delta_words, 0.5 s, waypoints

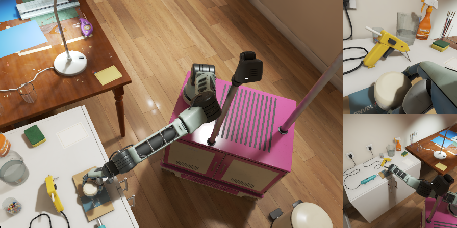R -239 1251 415, -21 84 -49, -92 0 38, 55, tips 13 6 105, 20 74 106, 5 72 105, -9 36 47, -18 35 43. Camera 1296, 7 84 54, 100 -8 0

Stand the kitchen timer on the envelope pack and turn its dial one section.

R down 2 away 1 tipaway 0 open 13t499493500i500507500m500508500r500500502l501499501
